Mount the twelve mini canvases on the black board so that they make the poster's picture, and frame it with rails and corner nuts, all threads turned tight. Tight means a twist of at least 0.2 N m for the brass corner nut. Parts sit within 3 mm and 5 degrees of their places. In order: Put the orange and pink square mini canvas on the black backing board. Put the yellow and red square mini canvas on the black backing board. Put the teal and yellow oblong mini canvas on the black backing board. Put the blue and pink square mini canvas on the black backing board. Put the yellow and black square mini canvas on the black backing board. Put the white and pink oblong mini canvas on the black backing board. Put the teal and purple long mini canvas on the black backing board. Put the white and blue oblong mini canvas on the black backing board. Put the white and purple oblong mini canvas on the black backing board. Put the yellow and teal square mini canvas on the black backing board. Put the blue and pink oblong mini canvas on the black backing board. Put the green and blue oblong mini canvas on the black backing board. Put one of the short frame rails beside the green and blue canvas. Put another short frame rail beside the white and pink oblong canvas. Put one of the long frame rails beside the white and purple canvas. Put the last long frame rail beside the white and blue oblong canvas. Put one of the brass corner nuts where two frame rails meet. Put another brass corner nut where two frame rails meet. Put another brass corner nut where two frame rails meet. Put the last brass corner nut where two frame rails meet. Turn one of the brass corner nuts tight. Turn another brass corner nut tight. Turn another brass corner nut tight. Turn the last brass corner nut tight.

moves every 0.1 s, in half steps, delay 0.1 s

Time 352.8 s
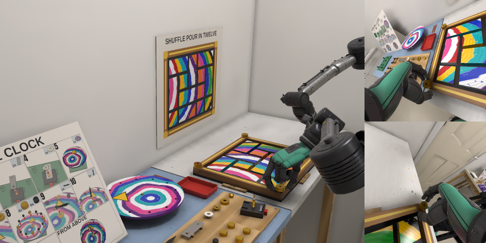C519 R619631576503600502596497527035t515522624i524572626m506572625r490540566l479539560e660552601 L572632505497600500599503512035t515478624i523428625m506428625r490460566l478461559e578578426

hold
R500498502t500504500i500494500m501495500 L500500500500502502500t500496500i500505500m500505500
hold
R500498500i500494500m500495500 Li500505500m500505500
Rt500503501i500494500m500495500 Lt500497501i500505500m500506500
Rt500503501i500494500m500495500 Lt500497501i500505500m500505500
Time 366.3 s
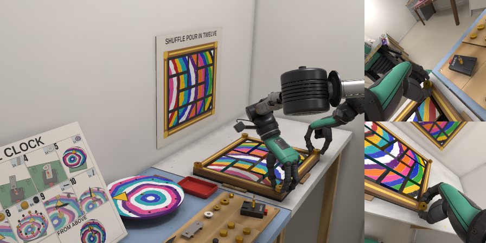C519 R619631576497600504416495554026t515526624i524566626m506568626r490543556l478542551e709559611 L571632505501600497424503565025t515473624i524434626m506432625r490457556l478458551e565552450

R506500500498396500500t500499500m500501499r500499503l500499503e556452496 L498500496502398500500t500501500i500497500r500502504l500501501
R502498502498414500500r500498506l501498505 L498498496502414500500i500498500r500501504l501502505
R500498502498428502500r500499504l500499504 L500500498502428500500t500502501i500499500r500502507l500502504
R502500502498432500500 L502500498502434500500l501502504
R502498504498436500500r500500502 L502500500502436500500r500501505l500501505e513494443
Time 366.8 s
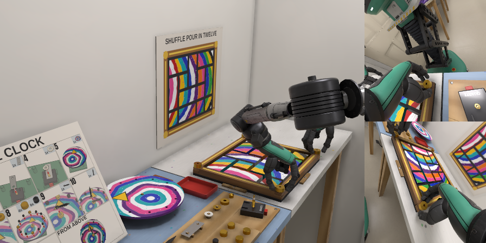C519 R620632576497600502403498477030t515524624i524569625m506569625r490541563l478539558e716550611 L571632505502600499400502491029t515475624i524430626m506431625r490459562l478460555e567553432

R500498504498438500500l501500501 L502500498502438500500r500500502
R498500502500438500500e467488507 L502500498502438498500r500500502
R500500502500432500500r500499501 L502500498500434498500
R500500502500418500500e447500508 L502500498500420500500r500500501
R500498500498408500500r500499501 L502500498500410502500
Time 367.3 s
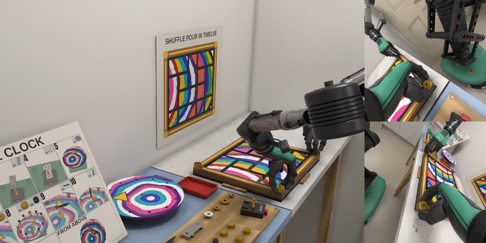C519 R620632576498600500432499427030t515524624i524569625m506569625r490541565l479539559e708548613 L571632505502600500422502437030t515475625i524431626m506431625r490460565l478461559e572551417

R498498500498412500500 L502500498502414502500e531482440
R498498500498422498500 L502500498502422502500
R498500500500428498500 L502500498502428502500
R500502500500430498500 L502500500500430500500
R500500500500434498500e437504491 L502498502502434500500
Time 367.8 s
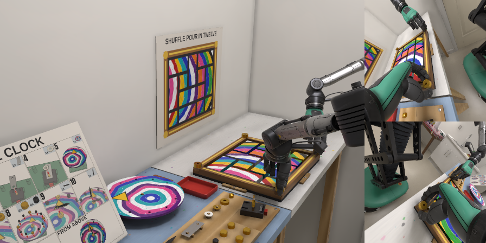C519 R620631576499600498497498400030t515524624i524569625m506569625r490540566l479539559e691551612 L571633504500600501482501402030t515475625i524431626m506431625r490460566l478461559e578548406

R498498502500438500500 L502498502502436500500
R498500502500438500500 L500500500500436502500
R500500500502432498500e435500483 L500500500500430502500
R500500498502424498500 L498498502502422502500
R498500500502418500500 L498498502502416502500
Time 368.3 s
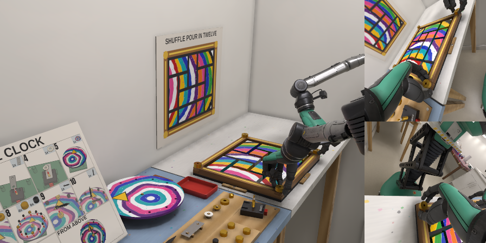C519 R620631576501600498553498415030t515524624i524569625m506569625r490540566l479539559e676551609 L572633504499600501540502408030t515475625i524431626m506431625r490460566l478461559e580551404

R498502500500406500500e432494473 L500498502502404502500
R498500500502394498500 L500498502502392502500
R498498498502386498500 L500498504500384502500
R498500498502388498500e450484474 L500500502500386502500e463558609
R498500500502406498500 L502500502498406502500
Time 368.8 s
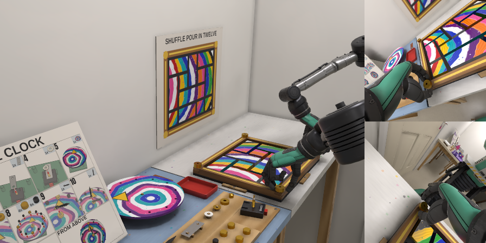C519 R619631576503600500599497488030t515524624i524569625m506569625r490540566l479539559e661549602 L571632505497600502597504475030t515475625i524431626m506431625r490460566l478461559e573563421

R500500500502432500500 L500500500498430500500
R502498498500462500500 L502500500496460500500
L502500498
hold
R498500500
